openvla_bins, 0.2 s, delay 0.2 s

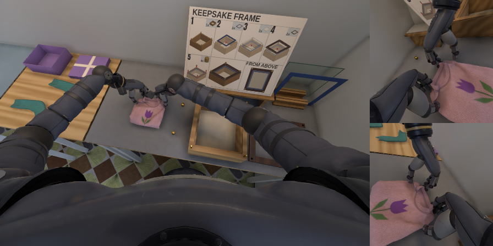R -115 -105 754, -8 57 82, -55 -71 44, 36, tips 15 21 125, 21 72 126, 4 73 125, -13 72 121, -28 75 109. L -228 -123 765, 1 57 82, -74 55 -38, 36, tips 15 -21 124, 21 -72 125, 4 -73 125, -13 -73 121, -27 -75 109. Base. Head 0 66. Camera 1468, 0 -41 -91

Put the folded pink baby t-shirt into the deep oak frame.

131 120 129 136 129 127 96 128 128 128 128 128 128 128 128 128 128 128 128 128 128 128 131 121 131 135 129 127 97 128 128 128 128 128 128 128 128 128 128 128 128 128 128 128 128 128 128 128 128
